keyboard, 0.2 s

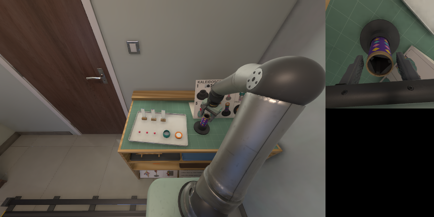R 290 559 459, 0 100 0, -65 0 76, 58. Camera 690, 0 72 69, 100 0 0

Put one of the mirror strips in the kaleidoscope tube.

> a3 r25 w1
